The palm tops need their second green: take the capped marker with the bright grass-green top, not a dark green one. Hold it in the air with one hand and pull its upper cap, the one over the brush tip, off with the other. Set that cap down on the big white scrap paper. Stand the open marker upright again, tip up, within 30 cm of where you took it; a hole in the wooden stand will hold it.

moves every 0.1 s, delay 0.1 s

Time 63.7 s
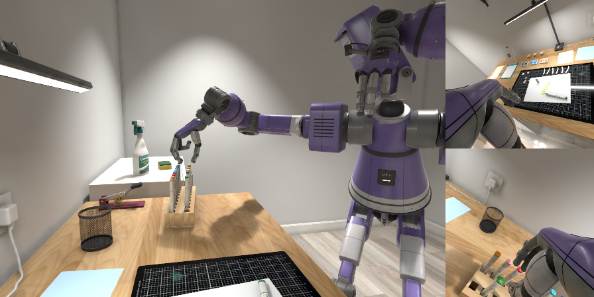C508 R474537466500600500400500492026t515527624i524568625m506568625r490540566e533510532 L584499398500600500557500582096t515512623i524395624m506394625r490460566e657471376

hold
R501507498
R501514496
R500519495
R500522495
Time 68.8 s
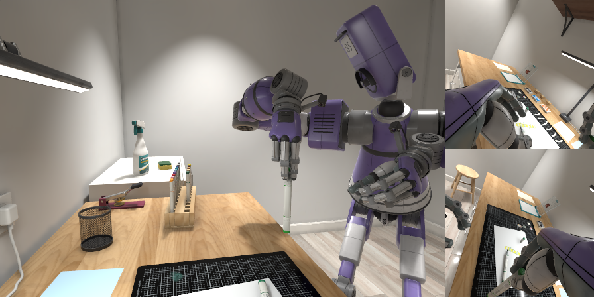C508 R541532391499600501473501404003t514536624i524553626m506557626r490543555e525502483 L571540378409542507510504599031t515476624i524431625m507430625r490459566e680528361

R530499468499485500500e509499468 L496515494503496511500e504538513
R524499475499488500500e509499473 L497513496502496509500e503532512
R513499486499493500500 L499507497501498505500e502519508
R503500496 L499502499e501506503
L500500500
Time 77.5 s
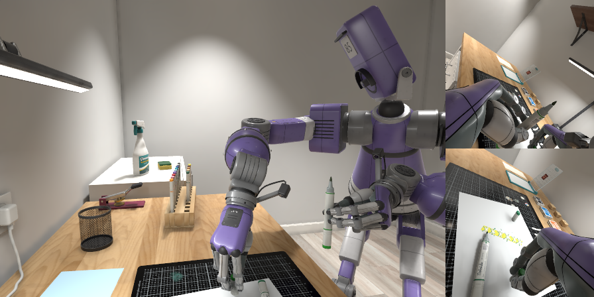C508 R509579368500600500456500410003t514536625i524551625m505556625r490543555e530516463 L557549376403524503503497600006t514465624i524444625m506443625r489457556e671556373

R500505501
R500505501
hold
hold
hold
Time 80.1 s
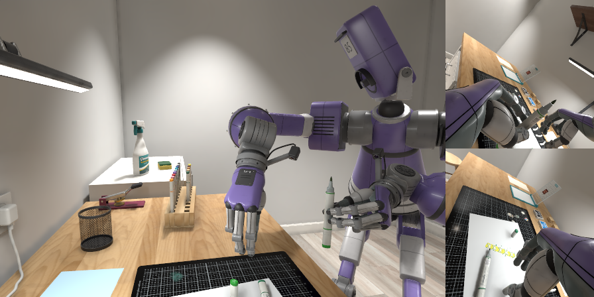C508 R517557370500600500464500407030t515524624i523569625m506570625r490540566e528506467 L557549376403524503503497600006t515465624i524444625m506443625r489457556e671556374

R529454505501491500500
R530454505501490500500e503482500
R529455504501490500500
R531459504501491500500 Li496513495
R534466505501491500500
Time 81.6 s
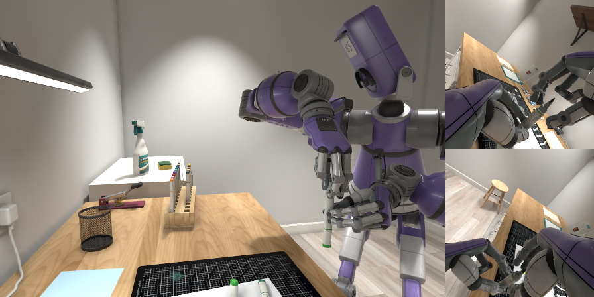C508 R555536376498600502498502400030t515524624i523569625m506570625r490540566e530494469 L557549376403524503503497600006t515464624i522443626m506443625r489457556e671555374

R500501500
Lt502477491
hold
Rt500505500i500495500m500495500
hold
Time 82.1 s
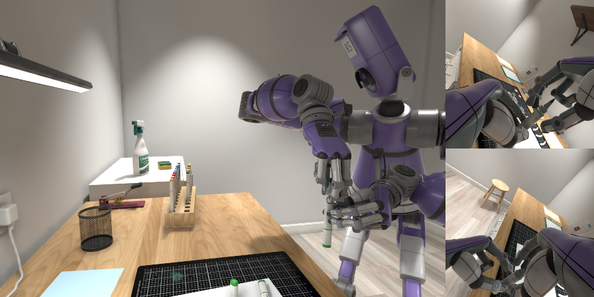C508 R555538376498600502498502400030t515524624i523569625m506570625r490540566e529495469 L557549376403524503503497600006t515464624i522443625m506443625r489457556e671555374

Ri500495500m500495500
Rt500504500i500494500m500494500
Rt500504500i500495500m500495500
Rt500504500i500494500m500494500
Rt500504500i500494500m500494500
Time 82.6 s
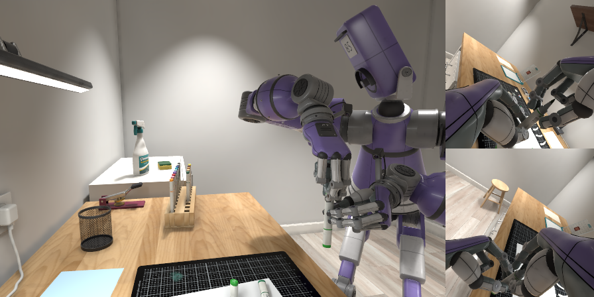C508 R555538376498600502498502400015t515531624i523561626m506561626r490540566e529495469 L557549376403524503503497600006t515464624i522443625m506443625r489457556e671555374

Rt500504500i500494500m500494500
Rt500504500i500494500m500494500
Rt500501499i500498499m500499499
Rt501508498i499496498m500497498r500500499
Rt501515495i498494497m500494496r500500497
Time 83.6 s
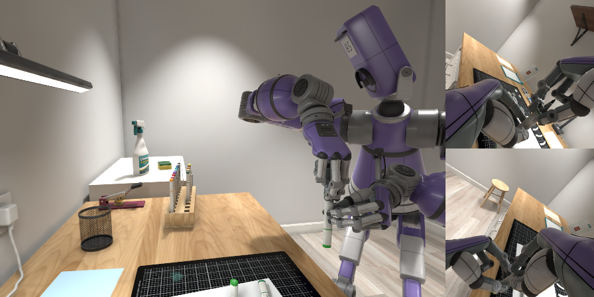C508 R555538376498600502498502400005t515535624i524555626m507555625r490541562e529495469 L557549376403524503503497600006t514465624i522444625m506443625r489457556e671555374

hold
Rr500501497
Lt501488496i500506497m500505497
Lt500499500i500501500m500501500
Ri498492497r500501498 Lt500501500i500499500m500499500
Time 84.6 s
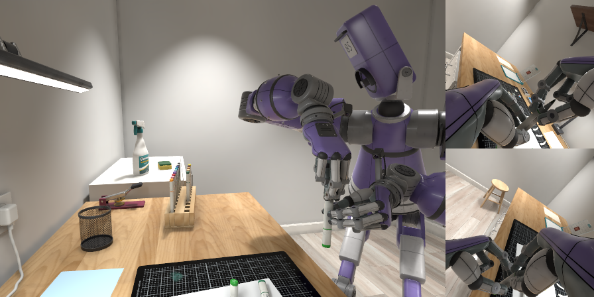C508 R555538376498600502498502400005t515535624i524554626m506555625r490542556e529495469 L557549376403524503503497600013t514468625i522440626m506440625r489457556e671555374

Li502490500r501503507
Lt501505500r500501505
Lr500500504
hold
L504499500
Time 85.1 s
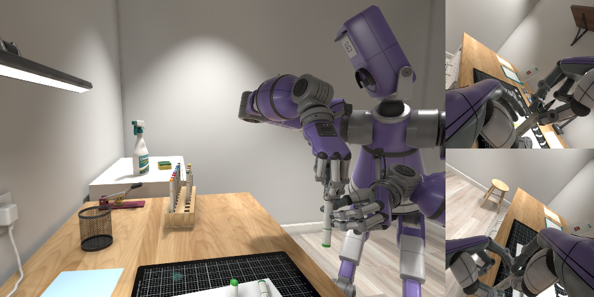C508 R555538376498600502498502400005t515535624i524555626m506555625r490542556e529495469 L557549376403524503503497600035t515478624i524429626m506429625r490460565e671555374

L511498500t500499500r500500501
R496500503500501500500 L519496499
R489500507500502500500 L525494499
R480500515500506500500e493505518 L529492499e526493495
R472501525500511500500e491506528 L531492499e529491495
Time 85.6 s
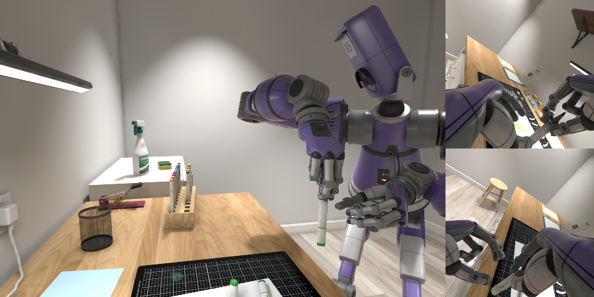C508 R552538378498600502495502400005t515535624i524555626m506555625r490542556e529495471 L566547376403524503502497600034t515478624i524429626m506429625r490460566e678555373

R467502533500515500500e491504536 L529493500e527492497
R464501538500518500500e493503541 L524494500e524493499
R464501540500519500500e495505541 L516496500e516495500
R463502541500519500500 L507498500e507497500
R463502540500519500500
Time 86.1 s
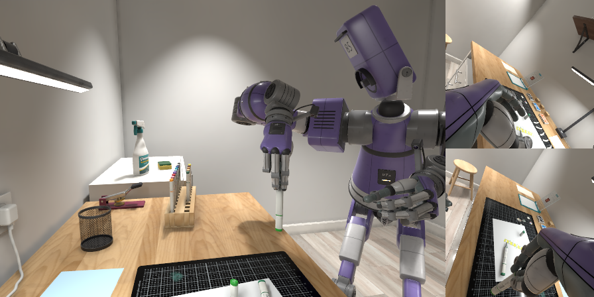C508 R535538395499600502468502405005t515535624i524555626m506555625r490542556e525498491 L578544375403524503503497600034t515478624i524429626m506429625r490460566e691551371

R463502539500519500500
R464502539500519500500
R463502541500520501500
R462501541500520501500
R464501539500519500500
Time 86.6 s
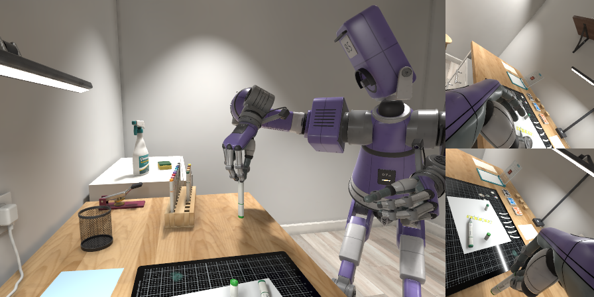C508 R513539420499600501433500426005t515535624i524555626m506555625r490542556e526502511 L579544375403524503503497600034t515478624i524429626m506429625r490460566e692551371

R464502539500519500500
R464502540500519500500
R463501540500519500500
R463502539500518500500
R465503538500517500500
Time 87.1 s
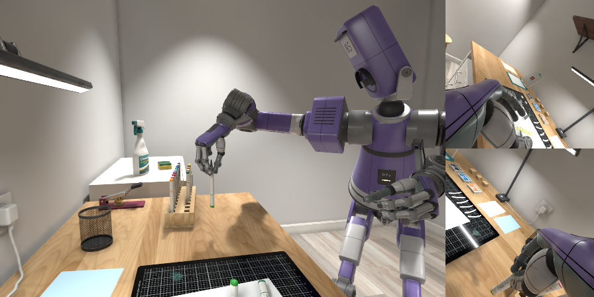C508 R493540442500600500411500455005t515535624i524555626m506555625r490542556e530506525 L579544375403524503503497600034t515478624i524429626m506429625r490460566e692551371

R466504537500515501500
R469507534501513501500
R473509528501510500500
R478511522500507500500
R486512514500504501500
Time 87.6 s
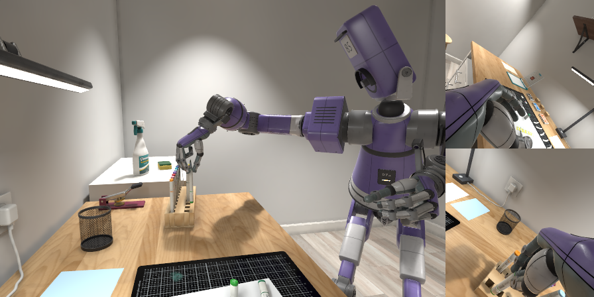C508 R476544461501600500402501478005t515535624i524555626m506555625r490542556e533510532 L579544375403524503503497600034t515478624i524429626m506429625r490460566e692551371

R494510507500502501500
R498504502
R500501500
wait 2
R500500501
R500501501
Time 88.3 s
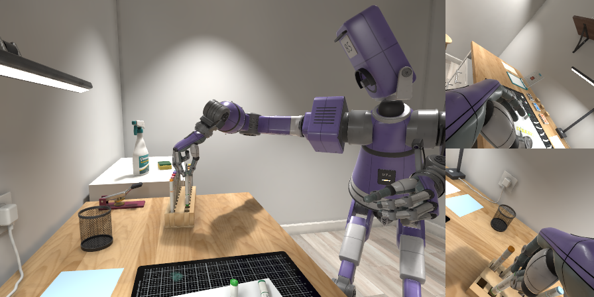C508 R474547464500600500402500480005t515535624i524555626m506555625r490542556e534512534 L579544375403524503503497600034t515478624i524429626m506429625r490460566e692551371

R500502500
R500503500
R500504500
R500505500
R500506500
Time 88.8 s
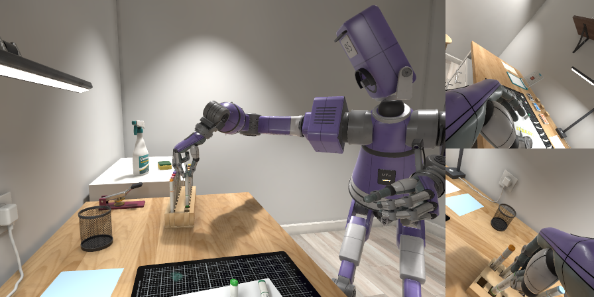C508 R474548464500600500402500480005t515535624i524555626m506555625r490542556e535512534 L579544375403524503503497600034t515478624i524429626m506429625r490460566e692551371

R500506500
hold
hold
hold
R501506501500500504500
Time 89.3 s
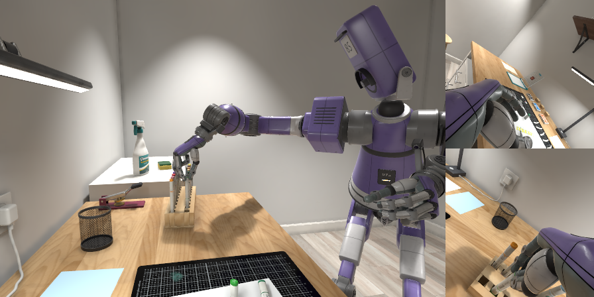C508 R474551464500600500402500480005t515535624i524555626m506555625r490542556e535512534 L579544375403524503503497600034t515478624i524429626m506429625r490460566e692551371

R503513501499500508500
R504517500499500510500
R504517500499500511500
R503514500499500508500
R502510500499500505500
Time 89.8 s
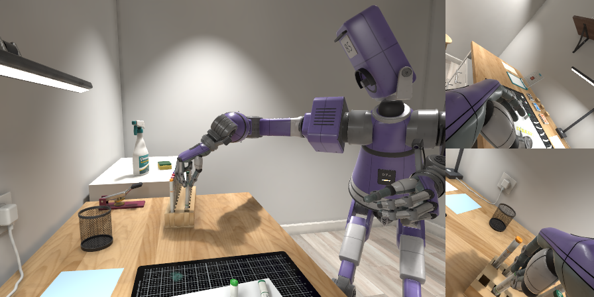C508 R474556464488599499403488480004t515535624i524555626m506555626r490542556e537515538 L579544375403524503503497600034t515478624i524429626m506429625r490460566e692551371

R501506500
R500502500500500501500
Rt500516494r500501500
hold
Rt500512496i499493498m499493497
Rt500504499i500498499m500498499
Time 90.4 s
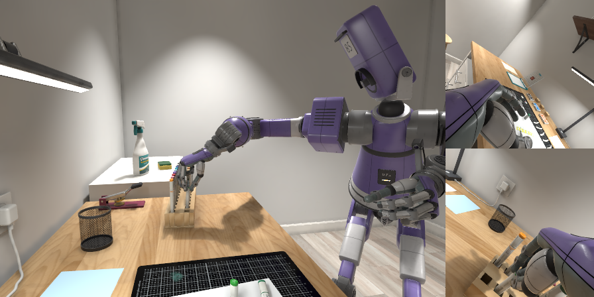C508 R475560464481598498404481481004t515536624i524555626m506555626r490543556e538516539 L579544375403524503503497600034t515478624i524429626m506429625r490460566e692551371

Rt500499500i500501500m500501500r500499500
Rt500498500i499502500
Rt500498500i499502500m500501499
Rt500498500i500502500m500502500
Rt500494500i500507499m500507499r500499502
Rt500491500i500510499m500511499r500499505
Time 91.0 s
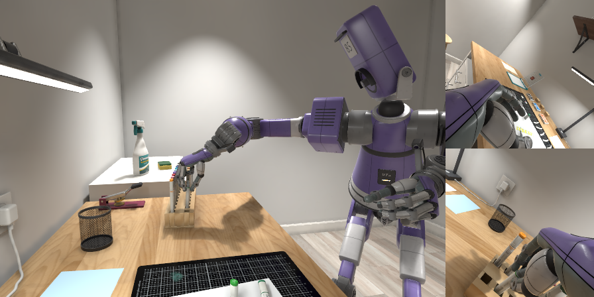C508 R475560464481598498404481481010t515533624i524558626m506558626r490542556e538516539 L579544375403524503503497600034t515478624i524429626m506429625r490460566e692551371

Rt500493501i500509500m500508500r500498506
Rt500498500i500505500m500504500r500499506
R500498500r500499505
R500490500
R500479500r500500502
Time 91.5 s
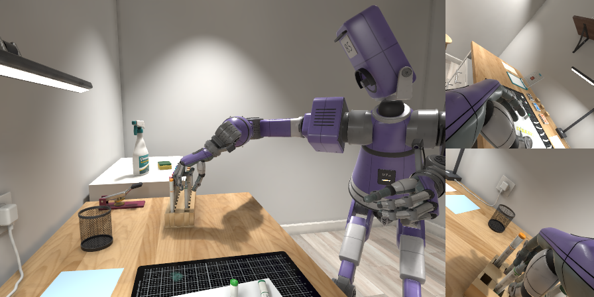C508 R475559464481598499404481481026t515526624i524567625m506567625r490540564e538516539 L579544375403524503503497600034t515478624i524429626m506429625r490460566e692551371

R500469500500500499500
R500462500500500498500
R500458500501500497500
R499456500501500495500
R499459500501500494500
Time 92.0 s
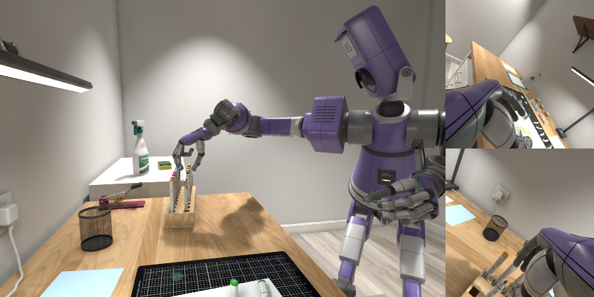C508 R475540464484599499403484480026t515527624i524568625m506567625r490540566e537514538 L579544375403524503503497600034t515478624i524429626m506429625r490460566e692551371

R499467499500500495500
R500483500
R500494500
hold
hold
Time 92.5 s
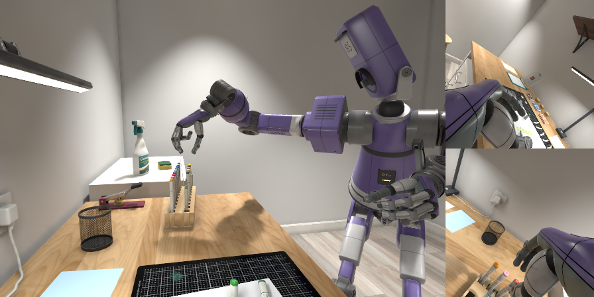C508 R475528464490599499402490480026t515527624i524568625m506567625r490540566e534510533 L579544375403524503503497600034t515478624i524429626m506429625r490460566e692551371

hold
hold
R500501500
R500502501
hold
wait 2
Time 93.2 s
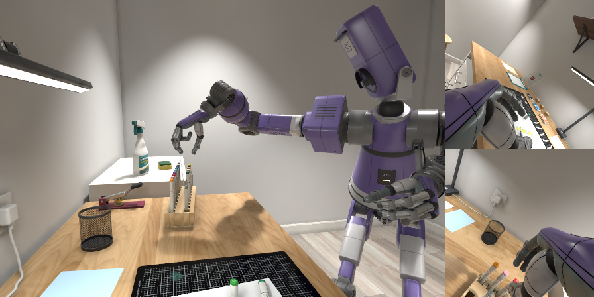C508 R475529464490599499402490480026t515527624i524568625m506567625r490540566e534510534 L579544375403524503503497600034t515478624i524429626m506429625r490460566e692551371

hold
hold
hold
hold
hold
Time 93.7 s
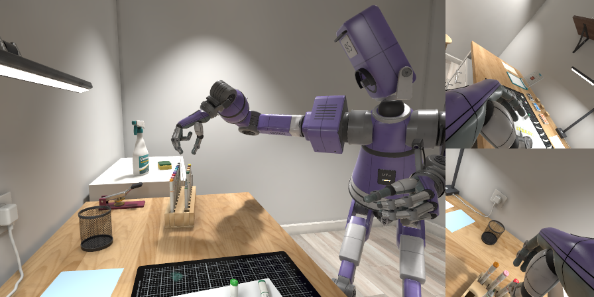C508 R475529464490599499402490480026t515527624i524568625m506567625r490540566e534510534 L579544375403524503503497600034t515478624i524429626m506429625r490460566e692551371

hold
hold
hold
hold
hold
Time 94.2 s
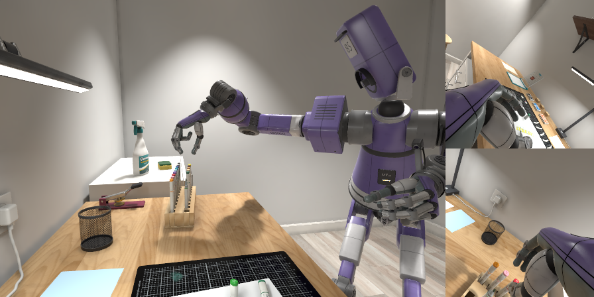C508 R475529464490599499402490480026t515527624i524568625m506567625r490540566e534510534 L579544375403524503503497600034t515478624i524429626m506429625r490460566e692551371

done
